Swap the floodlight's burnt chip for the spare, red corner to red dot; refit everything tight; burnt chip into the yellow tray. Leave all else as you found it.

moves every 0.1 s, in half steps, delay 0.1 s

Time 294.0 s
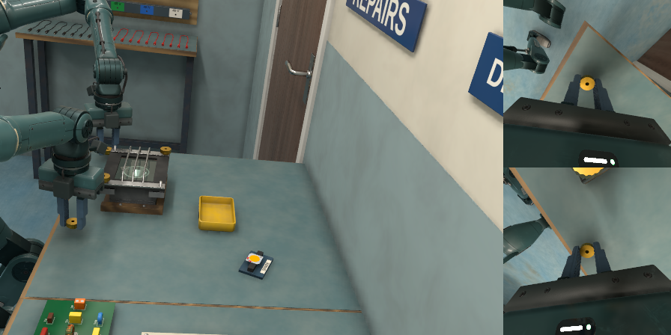C527 R428650459500600500598500479024e407576390 L425651547500600500591500540025e395564607

R500512502 L498512500
R500510500 L500510498
hold
R500502500
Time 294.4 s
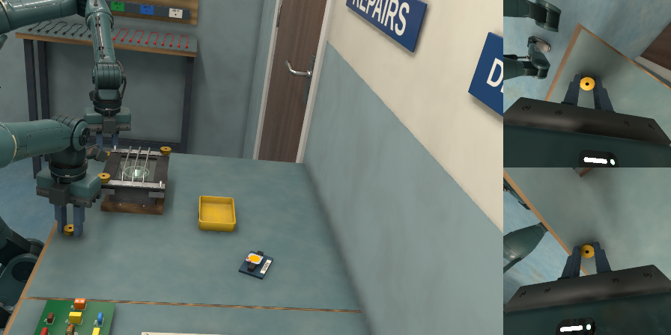C527 R428653459500600500598500478024e408576390 L425653547500600500592500539025e395565607

hold
hold
R500502500500500500512 L500504500500500500512
hold
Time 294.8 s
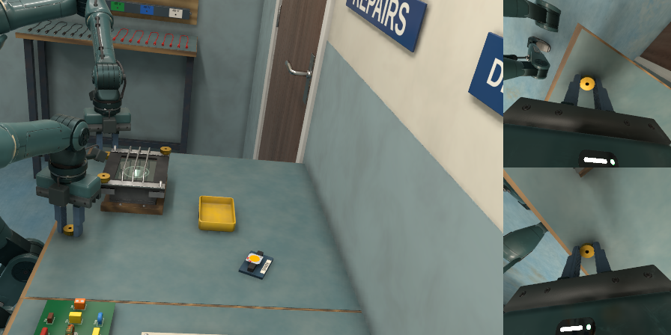C527 R428653459500600500598500478024e408577390 L425653547500600500592499539025e395565606

hold
L502500500
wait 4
L500502500
hold
hold
R500476500 L500478500
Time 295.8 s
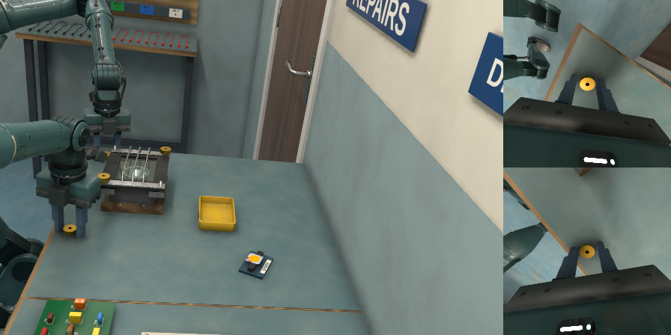C527 R428653459500600500598500478036e408577390 L425653547501600500592499539037e396566606

R502450502500504500500 L502456500500504502500
R504436506500522500500 L512442497500518500500
R507436511500544500500 L521440492500534500500
R510442521498572500500e513470517 L533442485500556500500e503480486
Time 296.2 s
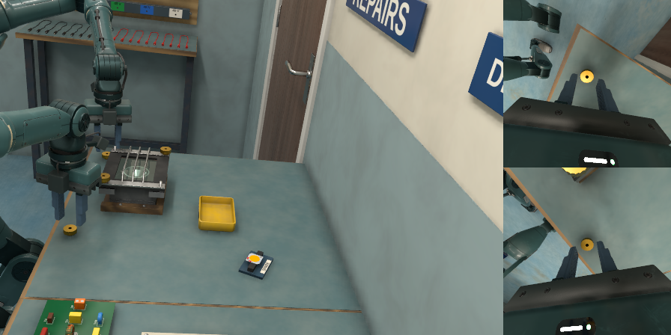C527 R428644460500600500596500471036e407574389 L426645546500600500594500533037e394562607

R513448529498594500500e520468526 L542446478500576498500e512486477
R513450533498604500500e520470526 L550450476500590498500e520494472
R513454533500604500500e520470526 L554456475500596498500e522500470
R513464531500604500500e519472529 L554464475500596498500e525506466
